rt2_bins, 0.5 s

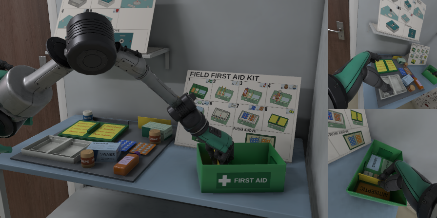R 319 -722 63, 26 0 -97, 2 -100 0, 0, tips 15 39 125, 24 50 125, 6 52 125, -11 42 56, -22 42 51. L 439 34 289, -10 -83 -55, -98 17 -7, 96, tips 15 12 123, 21 -106 124, 4 -106 125, -13 -107 122, -28 -104 102. Base. Camera -598 -711 507, 94 16 -29, 16 -99 -1

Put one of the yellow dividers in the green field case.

0 127 128 120 128 128 128 255 125 115 134 129 133 131 128 134 131 128 128 128 128 128 128 128 128 128 128 128 128 0 128 128 128 128 128 128 128 128 128 128 128 128 128 128 128 128 128 128
